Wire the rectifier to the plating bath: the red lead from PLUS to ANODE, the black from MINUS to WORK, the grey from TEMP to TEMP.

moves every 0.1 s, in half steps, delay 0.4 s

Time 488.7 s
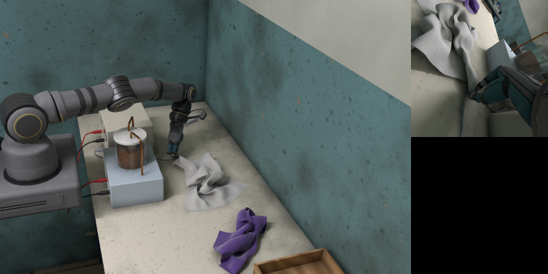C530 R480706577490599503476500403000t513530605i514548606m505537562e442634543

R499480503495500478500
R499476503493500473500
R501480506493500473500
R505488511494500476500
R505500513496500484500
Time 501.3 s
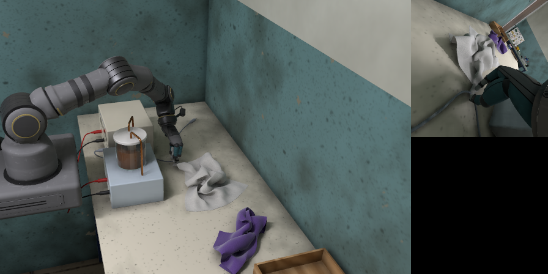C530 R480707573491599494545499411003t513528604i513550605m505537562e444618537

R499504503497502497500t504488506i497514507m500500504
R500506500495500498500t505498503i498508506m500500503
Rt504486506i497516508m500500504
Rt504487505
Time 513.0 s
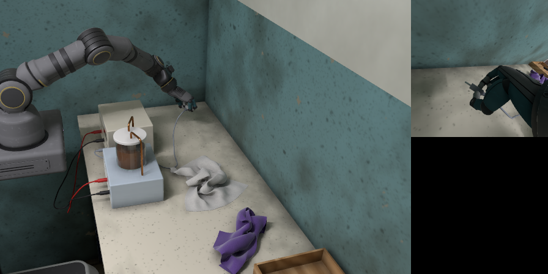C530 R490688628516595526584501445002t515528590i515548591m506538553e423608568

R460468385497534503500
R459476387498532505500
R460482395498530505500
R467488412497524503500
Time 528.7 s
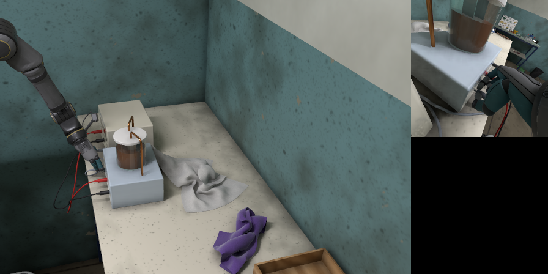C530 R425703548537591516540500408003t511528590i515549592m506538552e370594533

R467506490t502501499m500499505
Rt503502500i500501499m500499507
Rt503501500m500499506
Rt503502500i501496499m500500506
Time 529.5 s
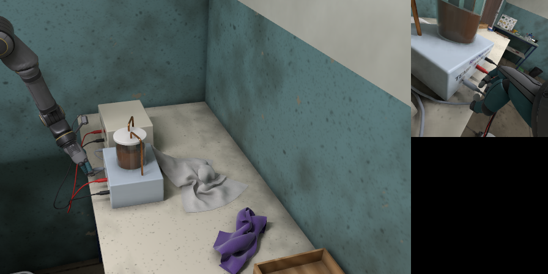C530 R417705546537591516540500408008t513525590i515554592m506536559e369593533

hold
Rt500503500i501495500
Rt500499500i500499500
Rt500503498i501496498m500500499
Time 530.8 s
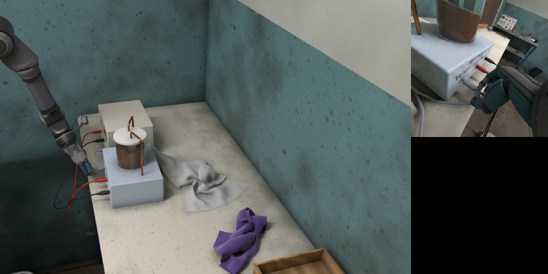C530 R417705546537591516540500408000t515530590i516544591m506537559e369593533

R521500508
Rm500501498
hold
hold
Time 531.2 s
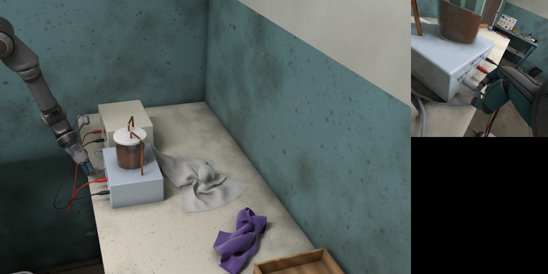C530 R419705546537591516540500408000t514530590i516544592m506537556e369593533

hold
hold
hold
R510500502
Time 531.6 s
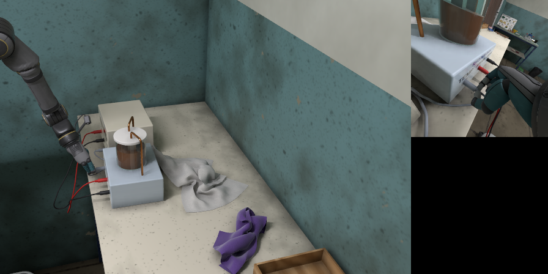C530 R419705547537592516540500408000t514530590i516544591m506537554e370594533

R505500502
R502500499
R500500500
Rt501505497i501497497m500500502
Rt500497499i499507499m500500505
Rt500491500i499513500m500498507
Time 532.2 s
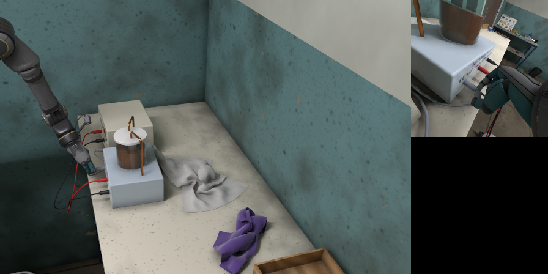C530 R419705547537591516540500408000t514530590i516544591m506538553e369594533

Rt500490501i498513500m499499506
Rt500492501i499509501m499500505
hold
Rt500499500i500501500
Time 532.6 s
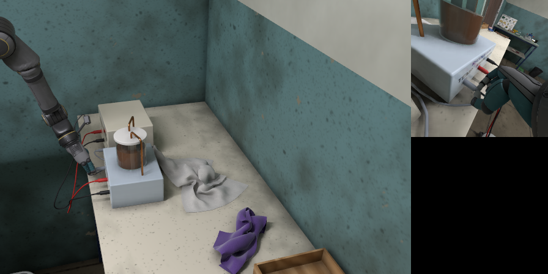C530 R419705547537591516540500408000t514530590i516546591m506538555e369593533

hold
hold
hold
hold
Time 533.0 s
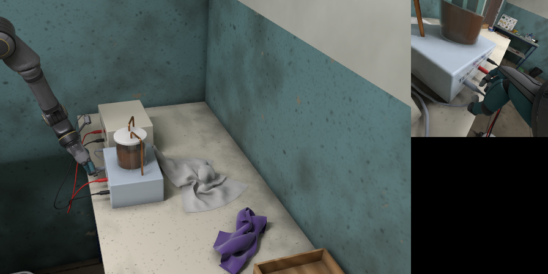C530 R419705547537591516540500408015t514520590i514559592m505537562e369593533

R500496500
R495482498
R490460496e476470489
R484426494
R482394493
R484370494
R490358496
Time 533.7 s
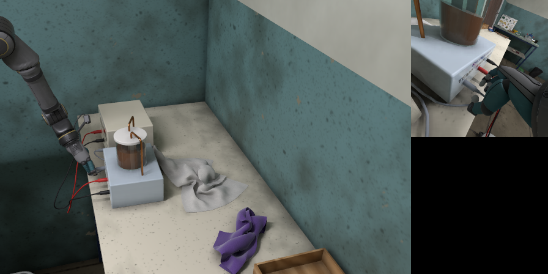C530 R419704547537591516540500408015t514520590i514559591m505537562e369593533

R497354499
R500354500
R502352499
R500356500
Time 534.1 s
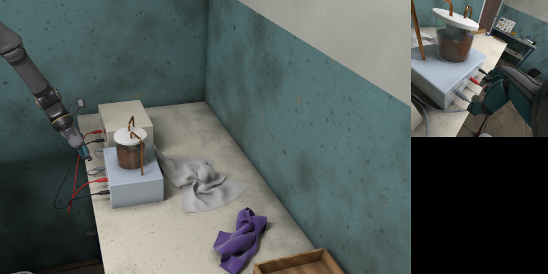C530 R416687546537591516540500408015t514520590i514559591m505537562e358582531

R500368500
R501388502
R503416501
R503442501
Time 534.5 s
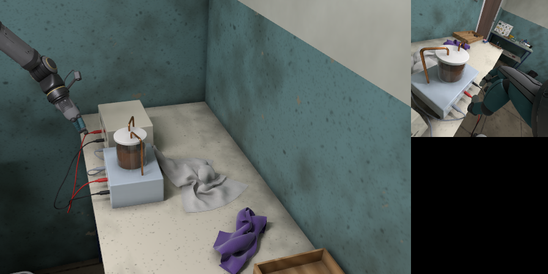C530 R416664545538591516540500408015t514520590i514559591m505537562e337572531

R502468499
hold
hold
R502498499
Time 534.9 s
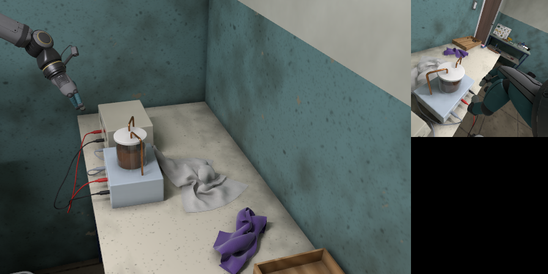C530 R416648546537591516540500408015t514520590i514559591m505537562e323570532

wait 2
B502499500
B510497500
B522493500
B535488500
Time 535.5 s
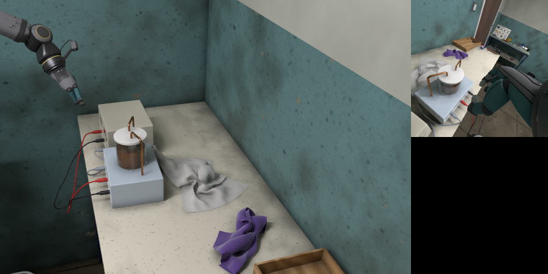C530 R416644546537591516540500408015t514520590i514559591m505537562e320570533

B545485500
B553482499
B559480499
B564479499
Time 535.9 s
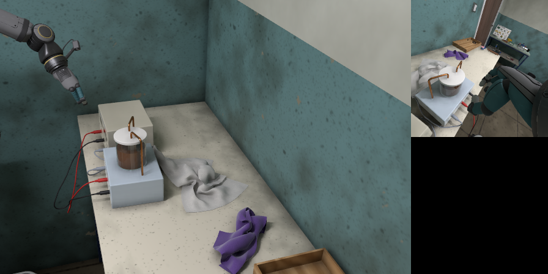C530 R419643546538591516540500408015t514520590i514559591m505537562e325570533

B566478500
B565478500
B561479500
B556482499
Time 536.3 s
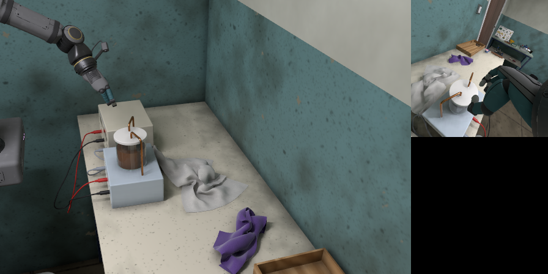C530 R442644545537591516540500408015t514520590i514559591m505537562e346570532

B548484499
B539487500
B527491500
B515495500
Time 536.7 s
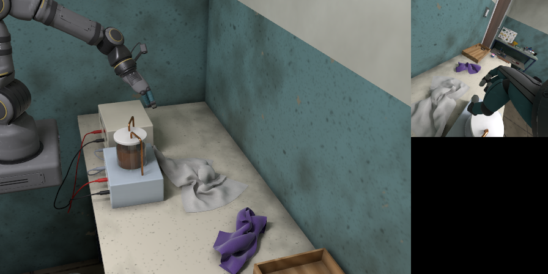C530 R470644545537591516540500408015t514520590i514559591m505537562e374570532

hold
hold
hold
hold
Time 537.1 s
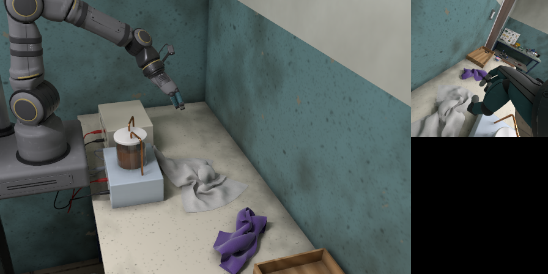C530 R488644545537592516540500408015t514520590i514559591m505537562e391570532

hold
R507514501499502503500
R512530503497504508500
R524562505494506516500
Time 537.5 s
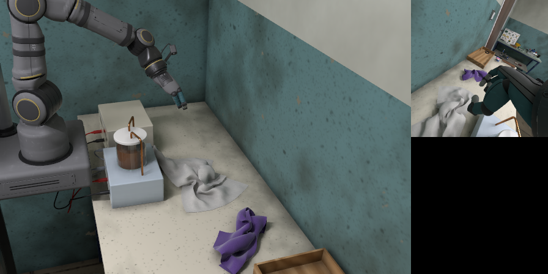C530 R488644545537591516540500408015t514520590i514559591m505537562e392570532

R534588507492510523500
R541608511492512527500
R544618512491514530500
R547622513491514530500
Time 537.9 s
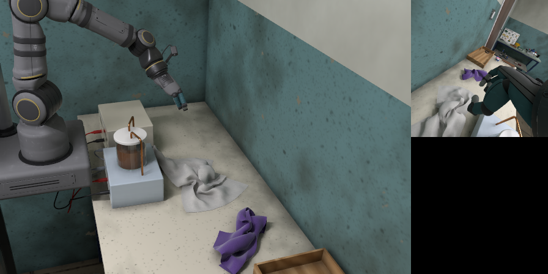C530 R488644545537592516539500408015t514520590i514559591m505537562e395570532

R544622512491514530500
R544622512491512530500
R541618511493512529500
R534606507493510525500
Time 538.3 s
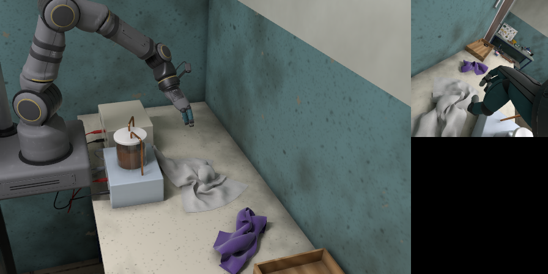C530 R494660546524597509533501406015t514520590i514559591m505537562e416574530

R525592507496508517500
R514568503498504510500
R507546501
R502524499
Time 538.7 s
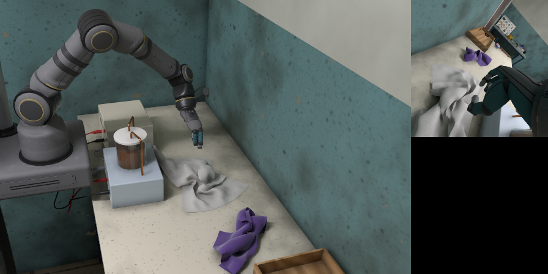C530 R501680548507600503526501403015t514520590i514559591m505537562e437588532

hold
hold
hold
hold
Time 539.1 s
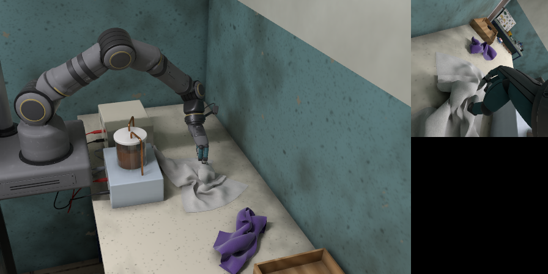C530 R503693549499600501522501403015t514520590i514559591m505537562e446599534

Rt500500501i500501502m500500501
Rt500495507i499507509m500500510
Rt500484513i501518513m499511528
Rt500475512i502524510m498537539
Rt501474506i504520504m499549532
Rt498484501m500537515
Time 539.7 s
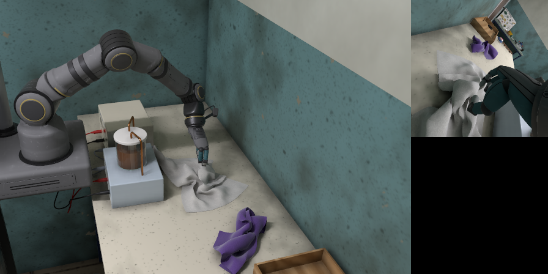C530 R503694549499600501522501403015t514520590i514559592m505537562e446600535

Rt498492499i502506500m500520502
Rm500510499
hold
R502504499t500505501i500490501m500492500
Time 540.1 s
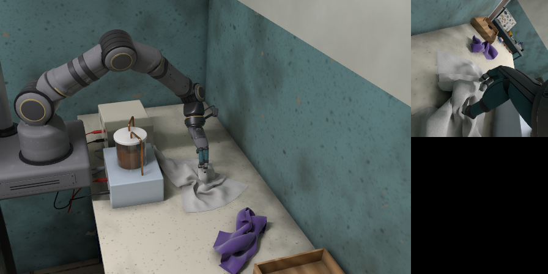C530 R503694549499600501523501403065t514497604i516583605m503566603e446600535

R502512499t500511501i500488500m500487500
R502520499t500516501i500489500m500488500
R499526498t500513500i500491500m500494500
R499530498t500505500m500495500
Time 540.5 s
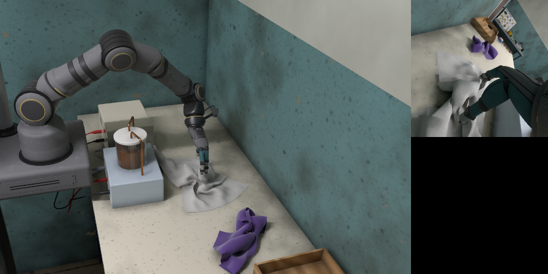C530 R503694549499600501523501403081t513489603i518588605m503588605e446600535

R499530498t500501500i500499500m500499500
R500532500t500510500i500494500m500496500
R500530500t500503500i500499500m500498500
R500530500t500509500i500494500m500496500
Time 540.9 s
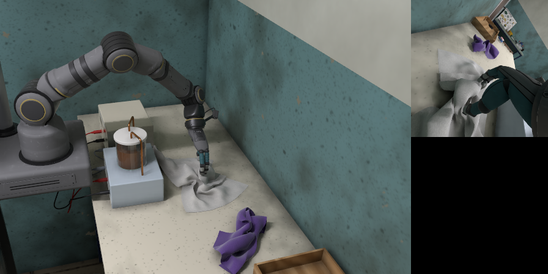C530 R504697549499600501523501403059t513504605i517575605m503576605e447601535

R499530498t500498500i500501500m500499500
R501530497
R500526500t500496500
R500520500
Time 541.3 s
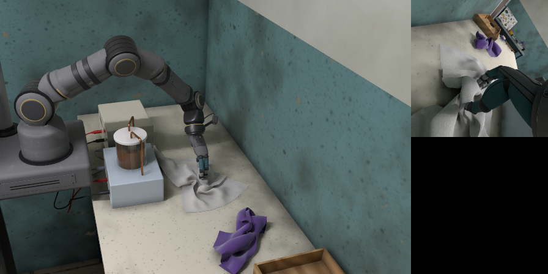C530 R503701549499600501523501403050t513509605i517570606m503572605e449604536

hold
hold
hold
Rt500505500i500496500m500495500
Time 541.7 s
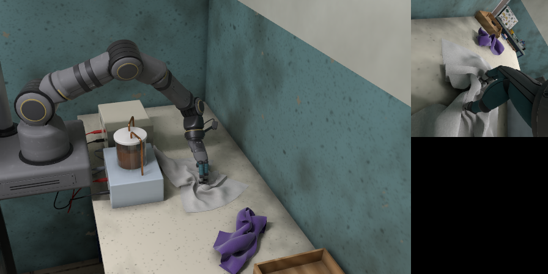C530 R504706549499600501522501403048t513509605i517570606m503571605e450607536

hold
Rt500505500i500496500
Rt500504500i500495500m500495501
Rt500504500i500495500
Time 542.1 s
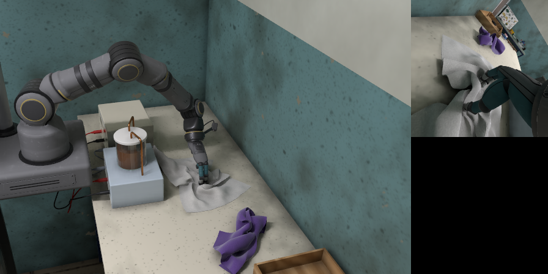C530 R503707549499600501522501403049t513509605i517570606m503571605e450608537

Rt500504500i500494500m500495500
Rt500504500i500494500m500495500
Rt500504500i500494500m500495500
Rt500505500i500494500m500495500
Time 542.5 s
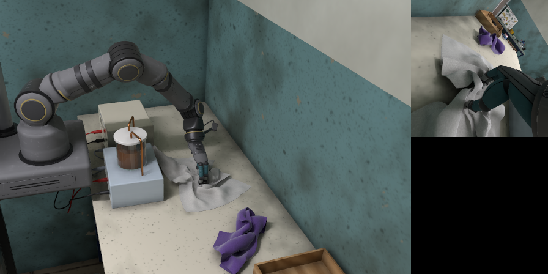C530 R503708549499600501523501403040t513513605i517565606m503566605e450608537

Rt500505500i500494500m500495500
Rt500506500i500493500m500495500
Rt500506499i500493499m500495500
Rt500506499i500493499m500495500
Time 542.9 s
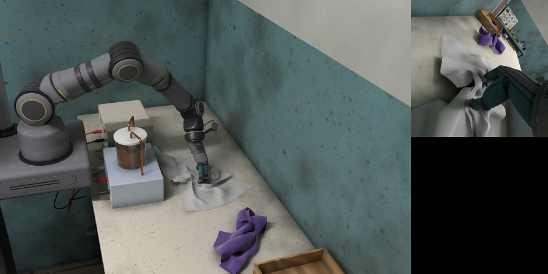C530 R503708549499600501523501403029t513517605i517558606m504560605e450608537

Rt500506500i500494500m500495501
Ri500495500m500495500
Rt500505500i500495500m500495500
Rt500507500i500494499m500494500
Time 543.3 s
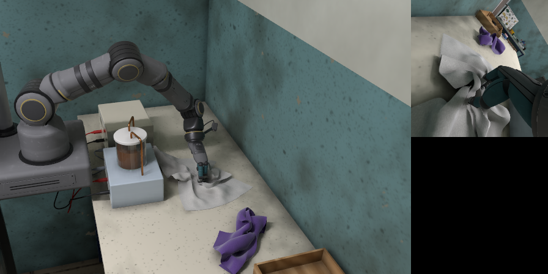C530 R503708549499600501523501403018t512522605i517550605m504554605e450608537

Rt500508500i500493499m500495500
Rt501505499i500493498m500494500
Rt501503498m500493499
Rt501505498i500497499m500497499
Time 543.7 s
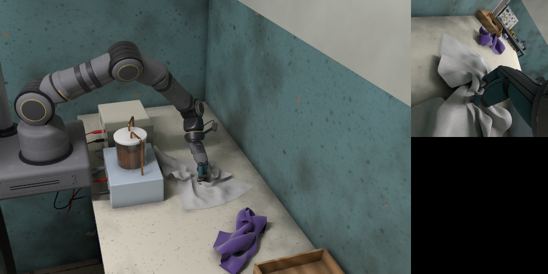C530 R504707549499600501523501403010t512525605i518545606m503549605e450608537

Rt502522493i498490495m500495496
Rt504536485i497481490m501491494
Rt507544476i497474484m501487492
hold
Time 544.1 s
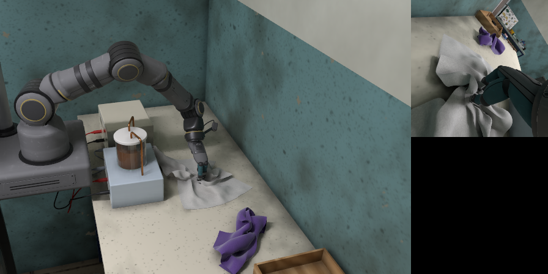C530 R504707549500600501522501403005t512525605i518541605m503545606e450608536

hold
hold
Rm500488493
Rt506540475m500488493
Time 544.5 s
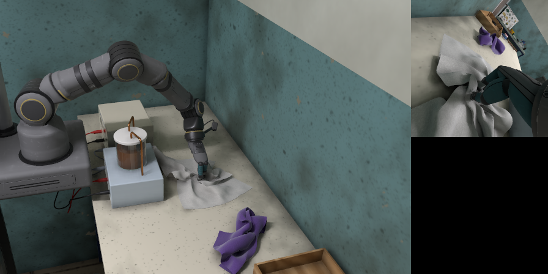C530 R504707549500600501523501403001t513530605i517541605m504546605e450608537

hold
Ri495473483
hold
R501504497
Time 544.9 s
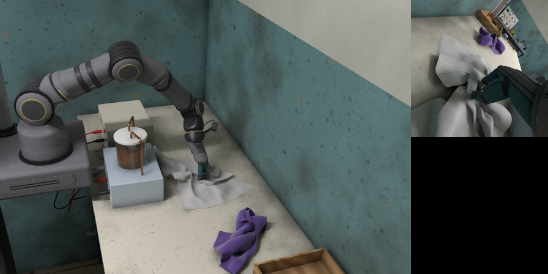C530 R504707549500600501522501403000t513531605i518541605m504543604e450608536

R503494497t506541475
R508482492m503489494
R513470490497500499500
R519466483
R526472478
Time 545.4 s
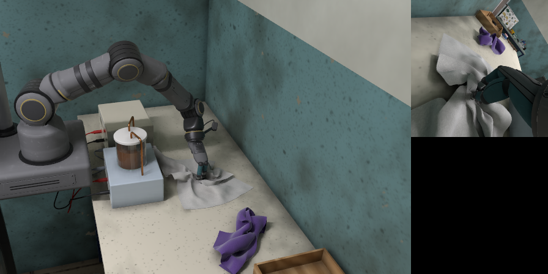C530 R504707549500600501523501403000t513531605i519541605m502542604e450608536

R531482471
R536492467
R535498465
R532500469
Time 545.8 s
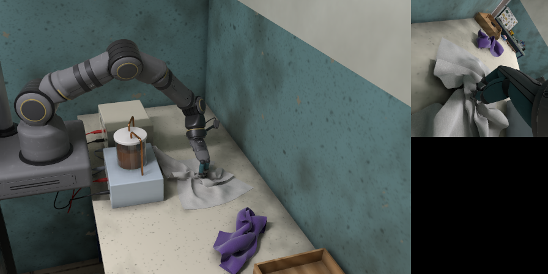C530 R505705548500600501523501403000t513531605i519541605m502540603e450606536

R528500473
hold
R509500490
hold
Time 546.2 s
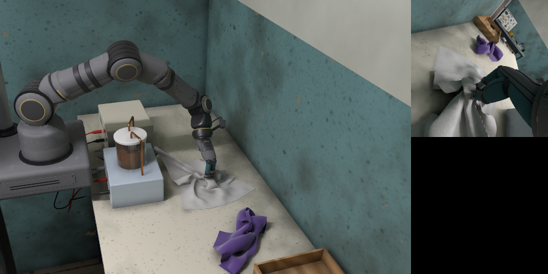C530 R510702543500600500523500403000t513531605i519541605m502540603e450607534

hold
R502500499
hold
hold
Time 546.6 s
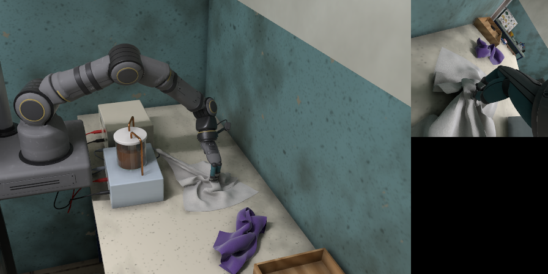C530 R514702540500600500522500403000t513531605i519541605m502540603e451608533

R507498495
R513498490
R519498483
R523500482499502498500
R524500479
R524500481
